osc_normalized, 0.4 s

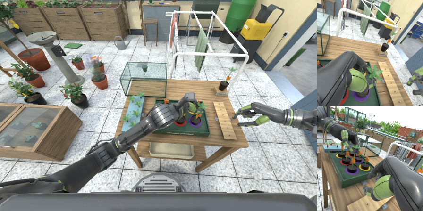R 353 -347 121, 2 57 -82, 75 53 39, 10, tips 15 29 124, 15 65 125, 6 43 74, -10 40 66, -21 39 59. L 400 -188 141, -2 -84 -55, -100 0 4, 0, tips 15 -37 124, 16 -57 125, 6 -44 68, -10 -41 61, -21 -40 55. Base. Head 0 52. Camera 97 -3 549, 62 0 -78, 0 -100 0

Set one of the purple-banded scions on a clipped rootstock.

[0.000, 0.000, 0.000, 0.000, 0.000, 0.000, 0.81, 0.000, 0.000, 0.000, 0.000, 0.000, 0.000, 0.000, 0.000, 0.000, 0.000, 0.000, 0.000, 0.000, 0.000, 0.000, -0.002, 0.004, -0.062, 0.000, 0.000, 0.000, 0.99, 0.000, 0.000, 0.000, 0.000, 0.000, 0.000, 0.000, 0.000, 0.000, 0.000, 0.000, 0.000, 0.000, 0.000, 0.000, 0.000, 0.000, 0.000, 0.000, 0.000]
